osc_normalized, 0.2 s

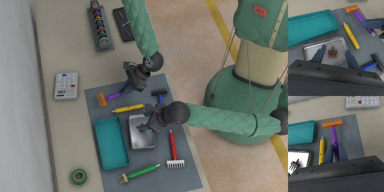R 743 -459 52, 50 -48 -72, -69 -72 0, 17. L 840 -308 59, 5 -69 -73, -100 -6 -1, 60. Camera 1620 117 1555, -49 -26 -83, -44 90 -2

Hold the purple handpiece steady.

[-0.013, 0.109, -0.001, 0.001, 0.003, 0.215, 1.00, -0.035, 0.027, 0.016, 0.089, -0.001, -0.203, -0.17]
